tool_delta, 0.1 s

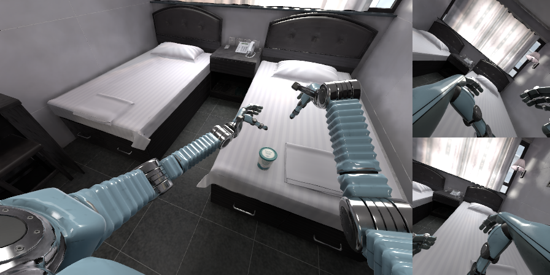R 363 373 551, -23 94 23, 56 -7 83, 108, tips 16 23 126, 25 155 127, 7 155 127, -11 156 122, -28 156 103. L 243 451 575, 98 21 -7, -7 -1 -100, 108, tips 16 -23 126, 25 -155 127, 7 -155 127, -11 -156 122, -28 -156 103. Camera 808, 0 71 71, 100 0 0

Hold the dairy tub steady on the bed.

R493499519500500500500m500500500r500500500 L481500504500500500500
